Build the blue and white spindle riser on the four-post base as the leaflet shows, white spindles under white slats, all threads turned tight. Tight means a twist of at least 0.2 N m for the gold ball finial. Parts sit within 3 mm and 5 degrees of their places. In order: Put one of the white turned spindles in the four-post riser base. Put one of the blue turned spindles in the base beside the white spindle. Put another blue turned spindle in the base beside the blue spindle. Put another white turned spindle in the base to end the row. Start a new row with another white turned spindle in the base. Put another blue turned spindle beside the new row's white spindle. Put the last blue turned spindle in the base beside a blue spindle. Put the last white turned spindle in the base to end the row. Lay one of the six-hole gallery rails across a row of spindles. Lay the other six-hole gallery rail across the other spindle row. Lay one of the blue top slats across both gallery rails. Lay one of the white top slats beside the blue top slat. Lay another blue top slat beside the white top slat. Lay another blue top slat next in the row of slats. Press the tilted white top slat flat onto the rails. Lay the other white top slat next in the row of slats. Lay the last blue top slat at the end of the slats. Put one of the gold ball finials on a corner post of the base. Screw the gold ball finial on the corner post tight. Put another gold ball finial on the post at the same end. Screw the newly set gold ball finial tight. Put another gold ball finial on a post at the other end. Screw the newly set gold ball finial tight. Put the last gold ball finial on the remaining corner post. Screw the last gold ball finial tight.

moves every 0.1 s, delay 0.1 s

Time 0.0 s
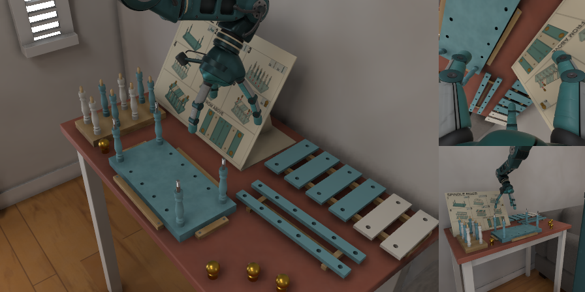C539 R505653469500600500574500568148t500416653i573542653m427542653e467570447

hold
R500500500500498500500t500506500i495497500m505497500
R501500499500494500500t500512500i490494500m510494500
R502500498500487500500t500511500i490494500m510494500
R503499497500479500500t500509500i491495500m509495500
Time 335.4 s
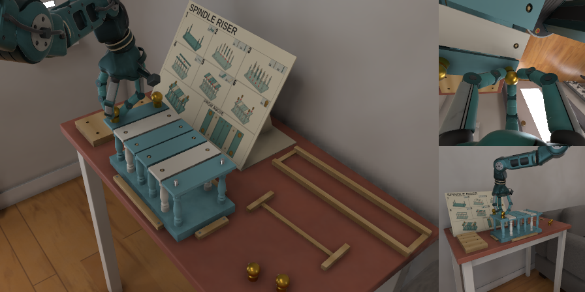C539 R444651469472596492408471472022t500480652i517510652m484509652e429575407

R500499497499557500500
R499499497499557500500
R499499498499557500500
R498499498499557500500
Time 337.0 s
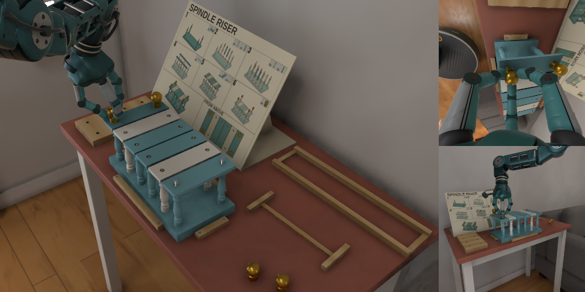C539 R444652469529596497595471492022t500480652i517510652m484509652e429575407

R501499503501557500500i489492494m512491493
R501500503501557500500i489492494m512491493
R502500502500557500500i489492494m512491493
R502499502500557499500i489492494m512491493
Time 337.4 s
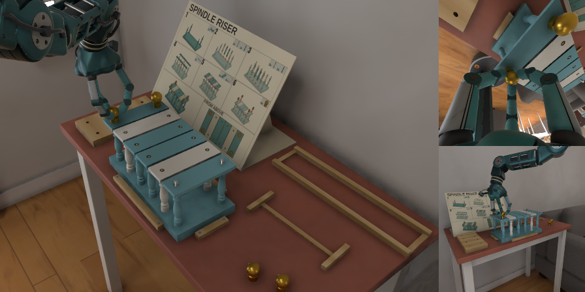C539 R444652469516596476557471423022t500480652i517510652m484509652e429574407

R502499501500557499500i489492494m512491493
R502500501501553499500i489492494m512491493
R502500501501534499500i489492494m512491493
R501499501i489492494m512491493
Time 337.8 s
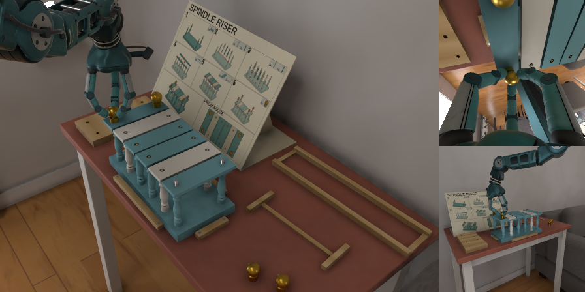C539 R444652469497596472492472404022t500480652i517510652m484509652e429575407

Ri489492494m512491493
Ri489492494m512491493
Rt500508497i491494496m509493495
Rt500502499i497498499m503497499
R500499501500496500500t500499500i501500500m499500500
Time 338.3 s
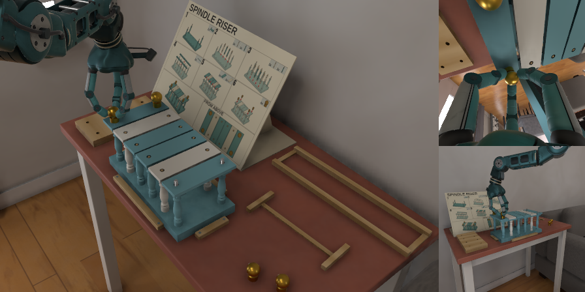C539 R444652469497596472491472405022t500480652i517510652m483510652e429575407

R499500500499476500500t500499500
R498500499499454500500t500498500i501501500m499501500
R498501498499444500500t500497500i502501499m499501499
R498501498500443501500i503502499m498501499
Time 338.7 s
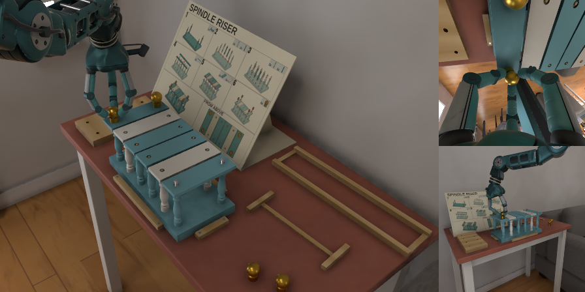C539 R444651470510596473532471410027t500478652i519511652m481511653e429575407

R498500497500442501500i502501500
R498500497500442501500
R499500497499443501500m499501500
R500500498499443500500t500499500i501500500
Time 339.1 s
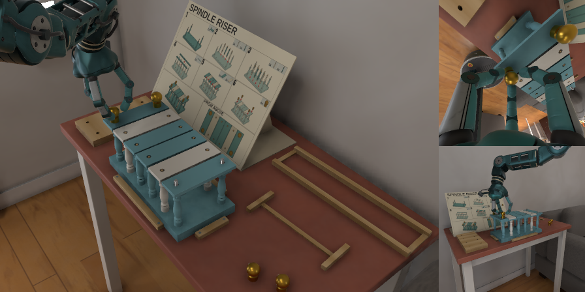C539 R444652469527596490589471465031t500476652i521512652m480512652e429575407

R500500498500443500500
R500500497500443500500t500499500
R501500498499443500500
R501500498499443500500
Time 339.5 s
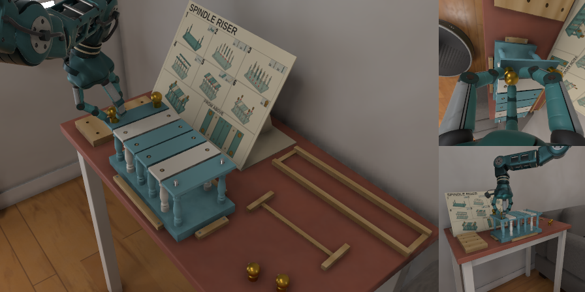C539 R444652469527596511589471535033t500475652i521512652m479512652e429576406

R501499499499443500500m499500500
R502500499499443500500
R502500500500443500500
R501500500500443500500
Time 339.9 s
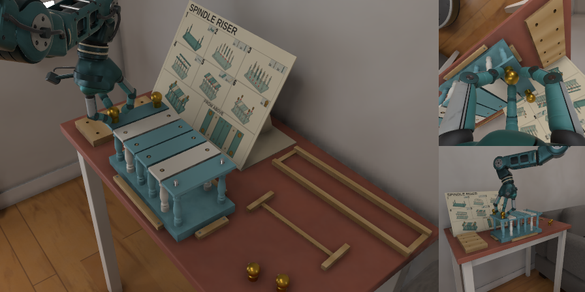C539 R445652469507596528522471593033t500475652i522512652m478513652e429575407

R501500500500443500500
R501500500499442500500
R501500501500443500500
R501499502500443500500
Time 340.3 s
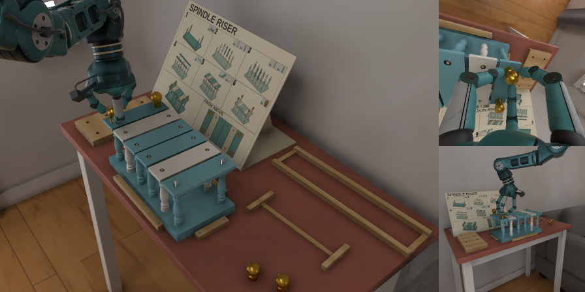C539 R445652469483596523444471578033t500475652i522512652m478513652e429575407

R501500502500443499500
R500500502500443499500
R500500501500443500500
R499499502501443500500
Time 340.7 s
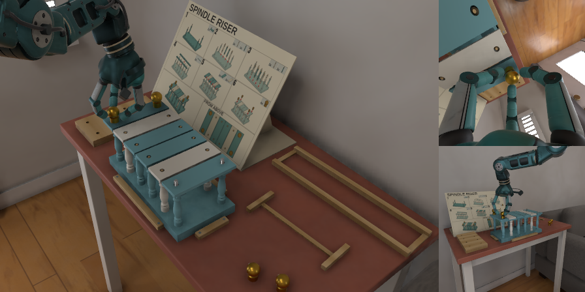C539 R445652469471596502405471509033t500475652i522512652m478513652e429574408

R499500502501443500500
R499501501501447500500
R500500501501466500500
hold
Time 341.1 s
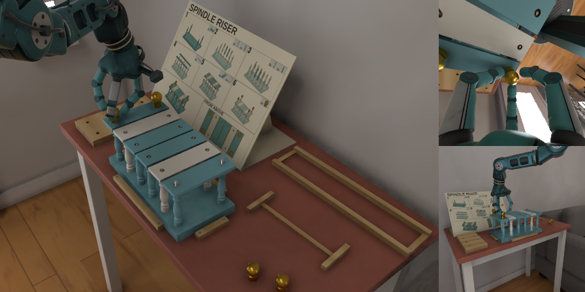C539 R444652469478596482426471439033t500475652i522512652m478513652e429575407

hold
hold
hold
hold
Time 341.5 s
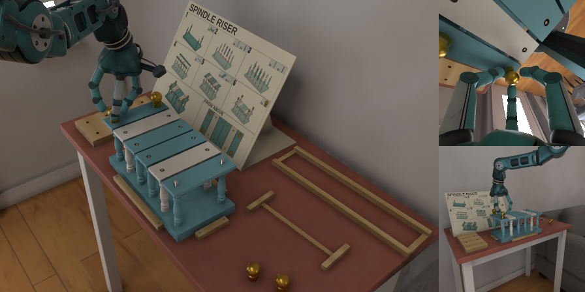C539 R444652469479596481429471436033t500475652i522512652m478513652e429575407

hold
R500500499
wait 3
R500499501t500504500i496498500m504498500
hold
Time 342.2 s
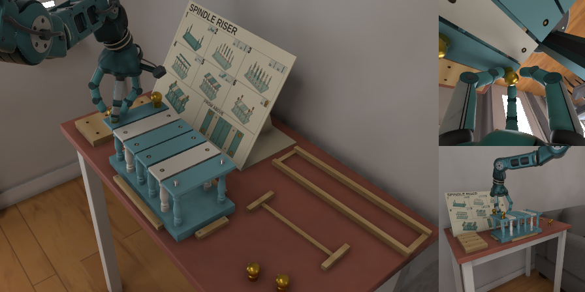C539 R444652469478596481429471436032t500476652i521512652m479512652e429576406

Rt500504500
Rt500504500i496498500m504498500
Rt500504500i501500500m504498500
R500500500500504500500t500499500m501499500
R500500499499524500500t500504498i494497497m504497497
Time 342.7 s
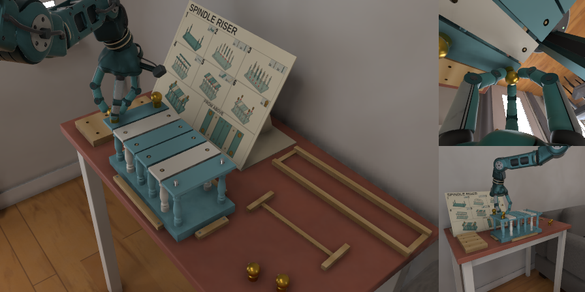C539 R445651470478596481428472436025t500480653i519511653m482510653e429575407

R500500497499545500500t500507496i489494495m509495495
R501500497500555500500t500509496i488493495m509495495
R500500497500557499500t500510496m510494495
R500499497500557499500t500510496i488493495m511494495
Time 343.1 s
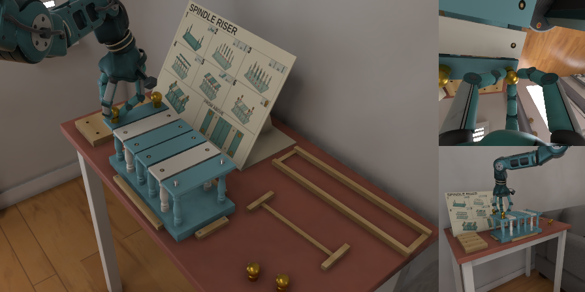C539 R444652469471596498405471493023t500480652i517510652m483510652e429576406

R499499498500557500500t500511495i488492494m512493494
R499500498499557501500
R498499498499557501500
R498499499500557500500
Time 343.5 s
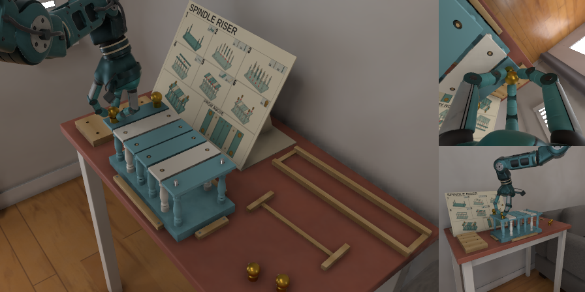C539 R444652469479596520432471567022t500480652i517510652m484509652e429575407

R497500499500557500500
R497499500500557500500
R497499500500557500500
R497500501500557501500
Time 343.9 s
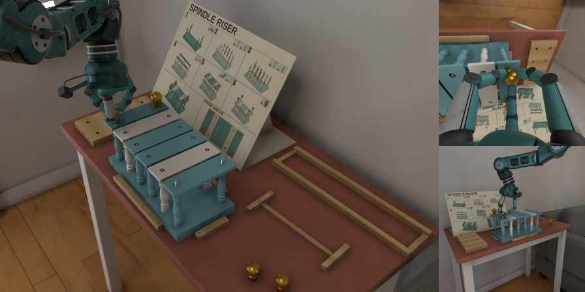C539 R444652469499596529495471596022t500480652i517510652m484509652e429575407

R498500501500557501500
R498499502500557500500
R498499502500557500500
R499500503501557500500
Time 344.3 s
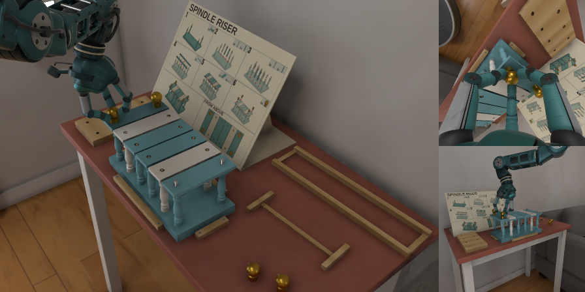C539 R444652469523596517575471559022t500480652i517510652m483510652e429575407

R499500503501557500500
R500499503501557500500
R500499503501557500500
R501500503501557500500i488492494
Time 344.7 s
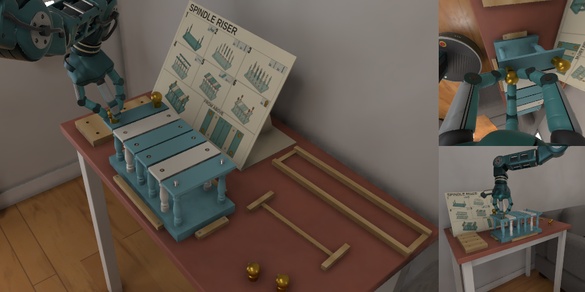C539 R444652469529596494594471482022t500480652i517510652m484510652e429575407

R501500503501557500500i488492494m511492494
R502499502501557500500i488492494m511492494
R502500502500557500500i488492494m511492494
R502500501500557499500i488491494m511492494
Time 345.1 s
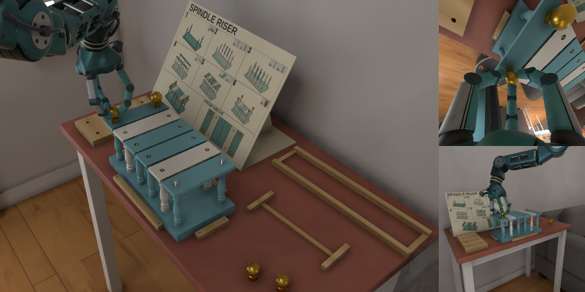C539 R444652469514596475548471417022t500480652i517510652m484509652e429574407

R502499501500553499500i488491494m511492494
R502500501501534499500i488491494m511492494
Ri488491494m511492494
Rt500510496i488491493m511492494
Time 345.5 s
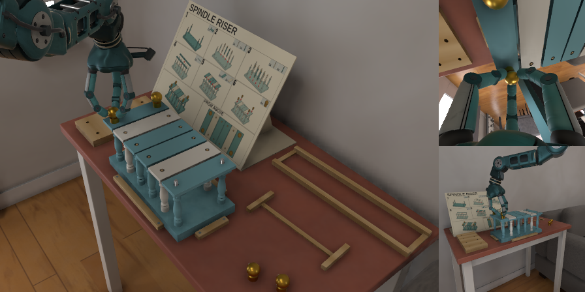C539 R444652469497596472491471405022t500481652i517510652m483510652e429575407

R500500501500500500500i488491494m511492494
Ri488491494m511492494
Ri488491494m511492494
Rt500508497i491493495m509494496
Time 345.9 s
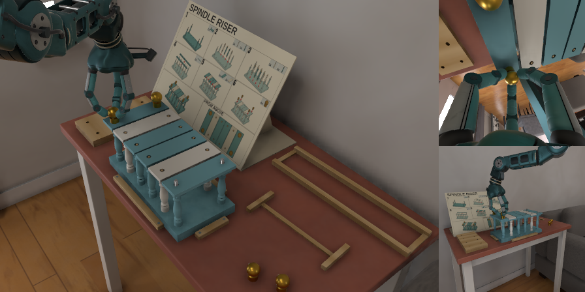C539 R444652469497596472490472405022t500481652i517510652m483510652e429575407

Rt500503499i497498499m503498499
R500500500500495500500t500499500i501500500m499500500
R499500500499475500500t500499500m499501500
R498500499499455500500t500498500i501501500m499501500
R498500498500445500500t500498500i502501500m499501500
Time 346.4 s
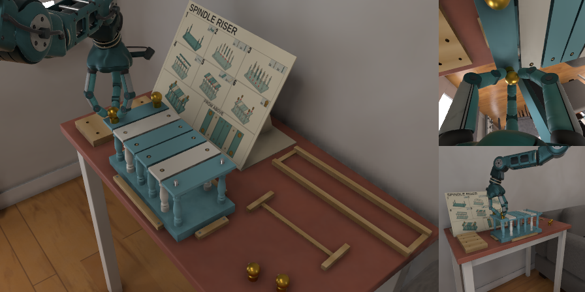C539 R444652470502596472504472404026t500479652i519511653m482511652e429575407

R498500498500442501500t500497499i503501499m498501499
R498500498499442501500
R499500498500443501500t500498500i502501500
R499500497500443501500m499501501
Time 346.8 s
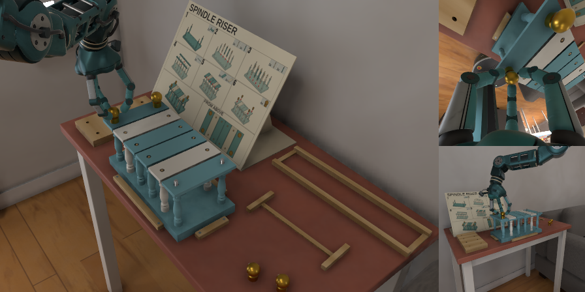C539 R444652469524596484580471448031t500476651i521512652m480512652e429575407

R500500498500443500500t500499501m499501501
R500500498500443500500
R500500498499443500500
R501500498499443500500
